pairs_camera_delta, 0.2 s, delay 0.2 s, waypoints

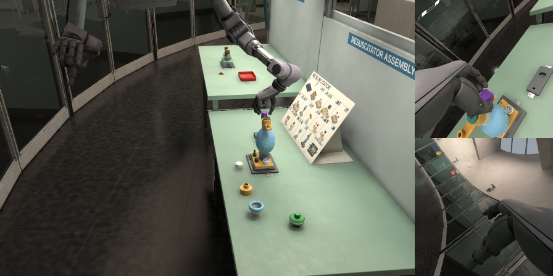R -389 -190 1069, 1 93 -38, 38 -35 -85, 96, tips 15 -12 123, 26 105 124, 5 106 125, -16 106 122, -40 102 103. L 262 -121 1700, 3 89 46, 94 13 -32, 34, tips 15 -22 124, 23 -71 126, 5 -71 125, -11 -41 62, -27 -37 57. Base. Camera 916, -2 -89 -45

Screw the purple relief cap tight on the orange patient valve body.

R: position x=+0 y=+0 z=+0 rotation rx=+0.2 ry=+0.0 rz=+0.2 | L: position x=-2 y=+0 z=-2 rotation rx=-1.9 ry=-44.7 rz=-22.4 grip=-1 thumb thumb_x=+0 thumb_y=+0 thumb_z=+0 index index_x=+1 index_y=+0 index_z=+0 middle middle_x=+0 middle_y=+0 middle_z=+0 ring ring_x=+0 ring_y=+1 ring_z=+4 little little_x=+0 little_y=+0 little_z=+2 | base forward=+0 left=+0 turn_left=+0.0
